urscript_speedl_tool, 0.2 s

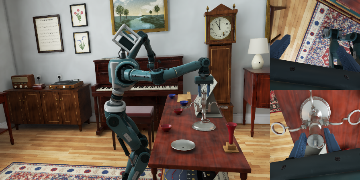R 424 367 1444, -1 100 -1, -99 0 12, 41. L 150 348 2269, 0 100 -1, -1 -1 -100, 110. Base. Camera 592, -1 21 98, 100 6 0

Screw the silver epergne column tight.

speedl(in_tool([0.000, 0.000, 0.000, 0.02, 0.01, -1.87]), a=5) # right
rq_move(160) # right
speedl(in_tool([0.000, 0.000, 0.000, 0.00, 0.00, 0.00]), a=5) # left
rq_move(0) # left
set_base([0.000, 0.000, 0.00])
